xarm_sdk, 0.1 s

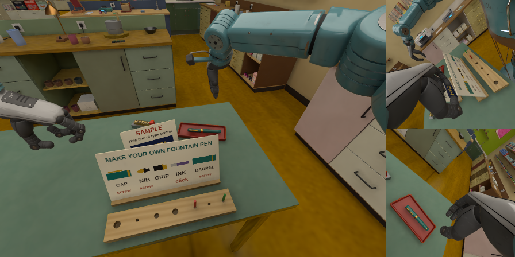R 644 -137 230, -12 -12 -99, 99 -9 -11, 28, tips 15 25 124, 21 68 126, 4 68 125. L 415 262 247, 0 0 -100, -23 97 1, 17, tips 17 -24 107, 17 -69 108, 6 -43 74. Base. Head -6 43. Camera 144 -8 526, 73 -7 -68, -10 -99 0
right.set_servo_cartesian([643.7, -137.1, 230.2, -173.7, 7.3, 85.8])
right.set_gripper_position(244)
right.move_thumb(15.2, 25.5, 124.2)
right.move_index(20.7, 67.9, 125.5)
right.move_middle(3.9, 68.2, 125.2)
left.set_servo_cartesian([415.0, 261.9, 247.4, 179.7, -0.2, -166.8])
left.set_gripper_position(152)
left.move_thumb(17.1, -24.2, 106.6)
left.move_index(17.2, -69.3, 107.9)
left.move_middle(6.1, -43.4, 73.9)
base.move(0.0, 0.0, 0.0)
head.move(-5.8, 43.1)

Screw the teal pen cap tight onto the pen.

right.set_servo_cartesian([642.2, -138.5, 239.2, -173.5, 7.4, 85.7])
right.set_gripper_position(245)
right.move_thumb(15.7, 25.4, 124.3)
right.move_index(20.7, 67.9, 125.6)
right.move_middle(3.9, 68.0, 125.1)
left.set_servo_cartesian([415.5, 262.0, 247.2, 179.7, -0.2, -166.8])
left.move_index(17.2, -69.2, 108.0)
left.move_middle(5.8, -43.4, 73.4)
